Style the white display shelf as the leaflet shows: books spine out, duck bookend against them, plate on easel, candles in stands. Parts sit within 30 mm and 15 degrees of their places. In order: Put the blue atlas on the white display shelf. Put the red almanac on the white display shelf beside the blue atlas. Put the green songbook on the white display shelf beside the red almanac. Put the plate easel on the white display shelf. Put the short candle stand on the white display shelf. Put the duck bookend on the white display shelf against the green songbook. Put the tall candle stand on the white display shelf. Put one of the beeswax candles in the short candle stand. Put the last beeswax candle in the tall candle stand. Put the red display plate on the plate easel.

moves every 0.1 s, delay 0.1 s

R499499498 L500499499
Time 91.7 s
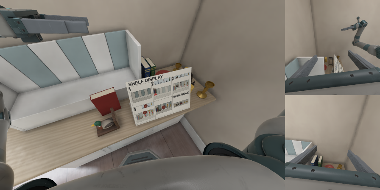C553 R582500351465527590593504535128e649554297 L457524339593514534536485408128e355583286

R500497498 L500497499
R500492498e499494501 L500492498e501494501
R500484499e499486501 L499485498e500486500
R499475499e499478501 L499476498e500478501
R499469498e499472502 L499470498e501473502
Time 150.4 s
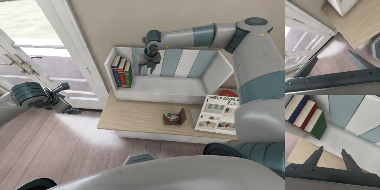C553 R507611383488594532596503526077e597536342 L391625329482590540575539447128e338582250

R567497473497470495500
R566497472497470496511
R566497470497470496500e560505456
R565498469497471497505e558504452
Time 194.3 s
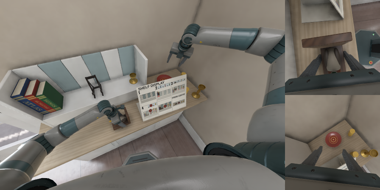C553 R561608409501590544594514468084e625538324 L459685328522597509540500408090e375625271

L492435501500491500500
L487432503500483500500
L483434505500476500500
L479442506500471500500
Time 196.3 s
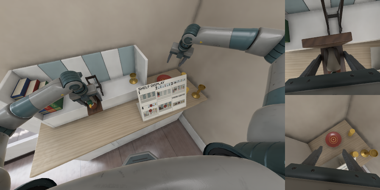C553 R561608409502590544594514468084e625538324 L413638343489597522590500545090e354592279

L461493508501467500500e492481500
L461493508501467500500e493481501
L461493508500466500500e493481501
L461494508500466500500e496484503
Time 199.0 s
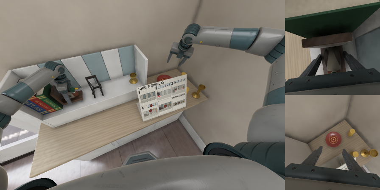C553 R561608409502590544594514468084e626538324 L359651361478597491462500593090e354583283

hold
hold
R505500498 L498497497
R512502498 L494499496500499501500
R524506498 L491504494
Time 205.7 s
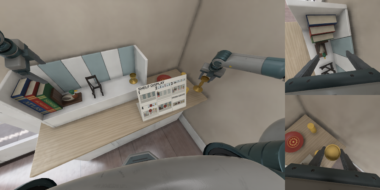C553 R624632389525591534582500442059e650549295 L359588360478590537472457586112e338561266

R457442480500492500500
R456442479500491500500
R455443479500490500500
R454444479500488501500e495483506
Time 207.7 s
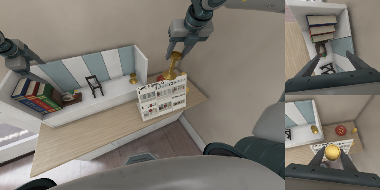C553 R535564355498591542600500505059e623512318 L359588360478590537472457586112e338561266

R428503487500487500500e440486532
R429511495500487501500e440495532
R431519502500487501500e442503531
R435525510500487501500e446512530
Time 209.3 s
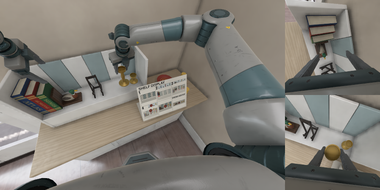C553 R463604382477591534583500556059e565532349 L359588360478590537472457586112e339560265

R469545541501496500500
R473541538501497500500
R478535533
R484526526
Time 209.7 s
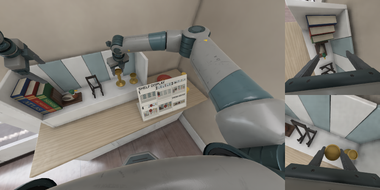C553 R453619395475591533580500560059e553544351 L360588360478590537472457586112e339560265

R490519519
R495510511
hold
hold
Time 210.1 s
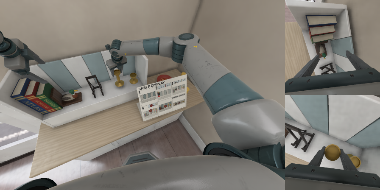C553 R449626402475591533580500561059e546550350 L360588360478590537472457586112e339560265

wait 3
R502498499
R503498499
R504498499
hold
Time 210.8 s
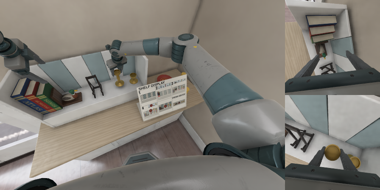C553 R449626402475591533580500561059e546550350 L360588360478590537472457586112e339560265

hold
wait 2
R501500499
R501504498
R501509497
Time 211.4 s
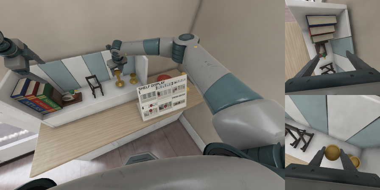C553 R449626402475591533580500560059e546551350 L360588360478590537472457586112e339560265

R502512497e494507500
R502511497e494506500
R502508498
hold
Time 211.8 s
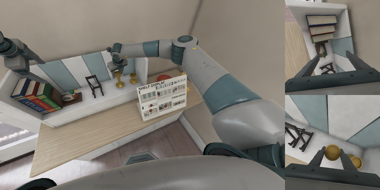C553 R449630402475591533580500560059e546552350 L360588360478590537472457586112e339560265

R501501499500499500525
hold
hold
hold
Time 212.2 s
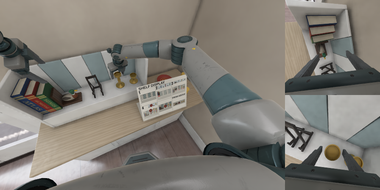C553 R449631402475591533579500561084e545553350 L360588360478590537472457586112e339560266

R502499498
R503494497
R505487494
R508474491
R513465486
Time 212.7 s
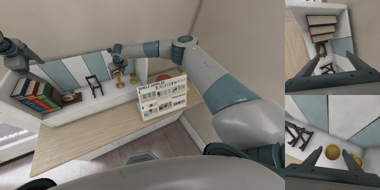C553 R450630401475591533579500561084e546552350 L360588360478590537472457586112e339560265

R524462480
R535465474
R548474469499500500500
R557481465499499500500
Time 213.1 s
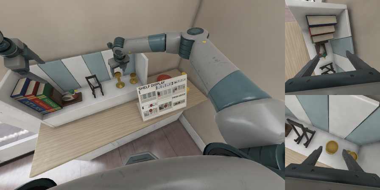C553 R456619396475591534579499561084e555544351 L360588360478590537472457586112e339560265

R564489463e565487494
R566493462499498500500
R567497462499498500500
R567498463499497500500
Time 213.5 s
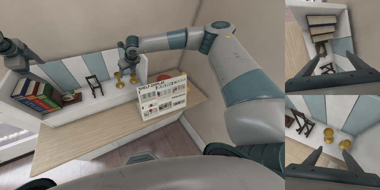C553 R474614385474591533579500562084e575540349 L360588360478590537472457586112e339560265

R568500464499497499500
R570502466499496499500e567501476
R571503469499496499500e568500471
R572504472499496500500e570502465
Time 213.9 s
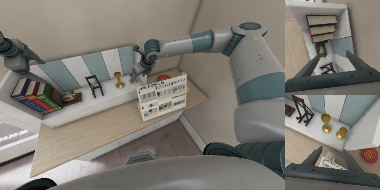C553 R495614373473591533576500564084e597540343 L359588360478590537472457586112e339561265

R573505476499496500500e569506460
R574505481499496500500e570507454
R575506486e567509450
R575506491499497500497e562509446
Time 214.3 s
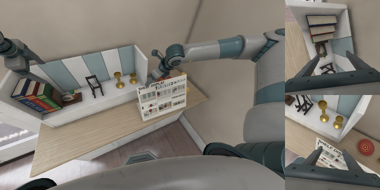C553 R518616365471591531573500568084e620541330 L359588360478590537472457586112e338561265

R575507496499497499500e558509444
R575507500500496499500e551509443
R575508505500496500500e545510443
R574508509500496500500e540510445
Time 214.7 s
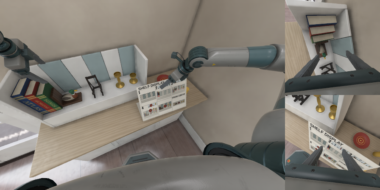C553 R541618363470591529571500571081e639543311 L359588361478590537472457586112e338561266

R574509513500497500500e532511451
R573509516500497500500e525508457 Le501498502
R572510519500497499500
R571511521500496499500
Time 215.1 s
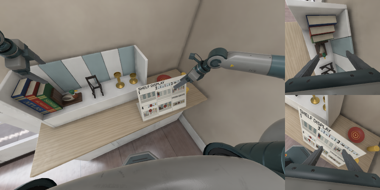C553 R565621366469591528568501574081e651547293 L359588361478590537472457586112e338561266

R569514523500496500500
R567518525501496500500
R564524527501497500500
R560530528501497499500
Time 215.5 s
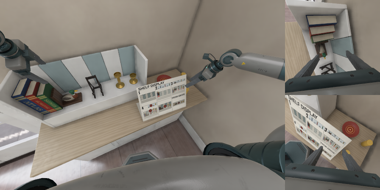C553 R588626373467591526564501577081e655550284 L359588361478590537472457586112e338561266

R553539530501497499500
R544547531
R530555530501498499500e483511535
R518561529e479517538
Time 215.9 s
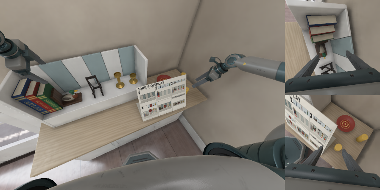C553 R606638383466590525562501579081e654552287 L359588361478590537472457586112e338561266

R505559525501499499500e477519539
R496554520
R492541513
R492529508
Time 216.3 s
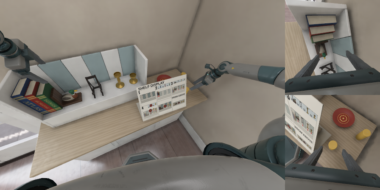C553 R610656391465590525560501580081e647557299 L359588361478590537472457586112e338561266

R495515504
hold
hold
hold
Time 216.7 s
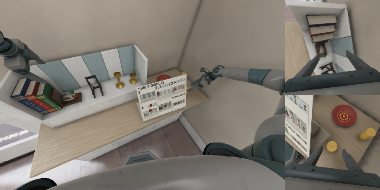C553 R609664394466591525560500580081e645561303 L359588360478590537472457586112e338561266

hold
R499499499
R498499499
R497499499
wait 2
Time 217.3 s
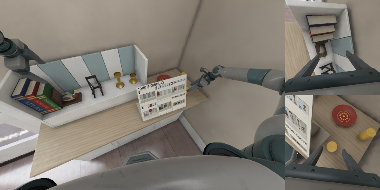C553 R608664394466591526561500580081e644561303 L359588361478590537472457586112e338561266

hold
R498503499
R496508500
R493517502
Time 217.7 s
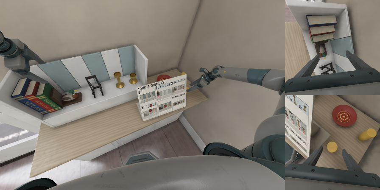C553 R608665394466591526560500580081e644561303 L359588361478590537472457586112e338561266

R490524504
R489528506
R489528507
R491522506
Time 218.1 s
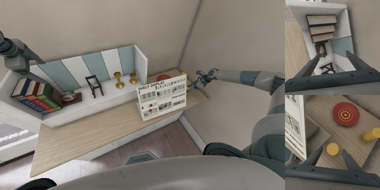C553 R605672396466591525560500580081e641565307 L359588361478590537472457586112e338561266

R493516504
R496508501
hold
R499500499
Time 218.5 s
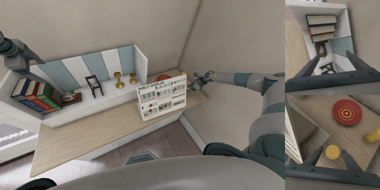C553 R603678397466591525560500580081e638569310 L359588360478590537472457586112e338561266

R500500499500500500460
R500499499500500500460
R500499499500500500460
R499499499500500500460
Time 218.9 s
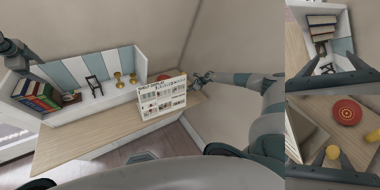C553 R603678397466591525560500580049e638569310 L359588360478590537472457586112e338561266

R499498499500500500490
R500493499500500500490
R500486499500500500490
R501471499
R501458498e510477492
R505444493500502500500e516470486
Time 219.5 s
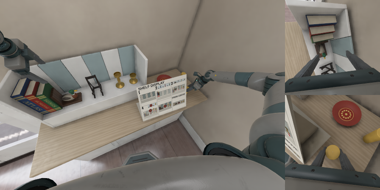C553 R603675397466591525561500580049e639567309 L359588360478590537472457586112e338560265

R510436488500503500500e521467477
R516433481500505500500e525467469
R520433477500508500500e527474461
R522435473500511500500e528477456
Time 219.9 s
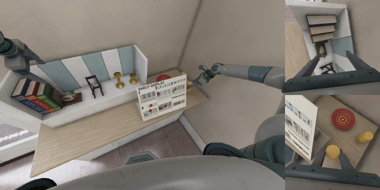C553 R605657394467591527563500578049e646557302 L359588360478590537472457586112e338561265

R519437471500514501500
R504440470500515501500
R486444470499516501500
R466450473499517500500
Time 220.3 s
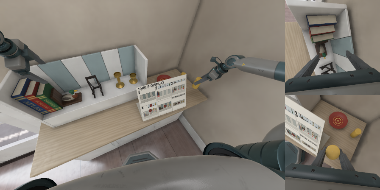C553 R611636386471591531573500568049e654550286 L359588361478590537472457586112e338561266

R452456475500518500500
R443462478500518500500
R438467480500518501500
R435471481500518501500
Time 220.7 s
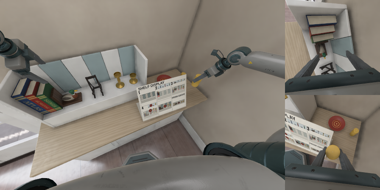C553 R598622378478591536585499552049e656548281 L359588361478590537472457586112e338561266

R434474482500519501500e481485539
R433476484500519500500e475481548
R432478485500518500500e468478555
R432480485500518500500e460477560
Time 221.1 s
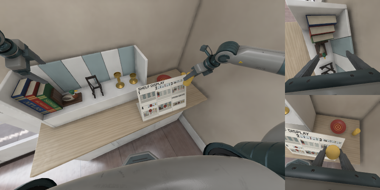C553 R577613373486591540594500534049e652545292 L359588361478590537472457586112e338561266

R431481485500518501500e452478563
R431483486500519501500e444476565
R431484488500518501500e435477565
R431485490500518500500e426477564
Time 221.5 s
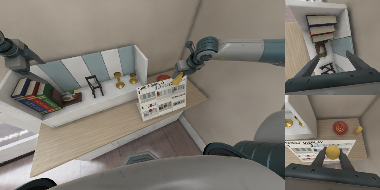C553 R555607369494591542599500514049e638537311 L359588361478590537472457586112e338561266

R430487493500516500500e421479559
R429489496500514500500e419483553
R429492501500511501500e419485544
R429495506500508501500
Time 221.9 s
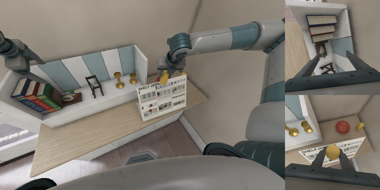C553 R532603367503591542600499495049e615530332 L359588360478590537472457586112e338561266

R430499513
R432503520
R435508528501501501500
R441513536e438512517
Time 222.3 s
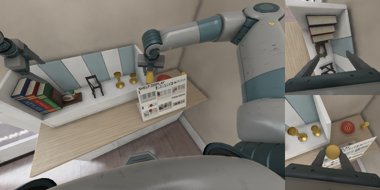C553 R510603372506591541599499488049e590527343 L359588360478590537472457586112e339561266

R447517543
R455522549
R462525554
R470528558
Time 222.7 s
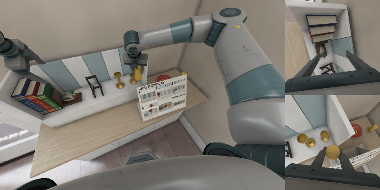C553 R491608385506591541599500487049e571532349 L359588360478590537472457586112e339561265

R477529560
R484529556
R490526549
R495519538
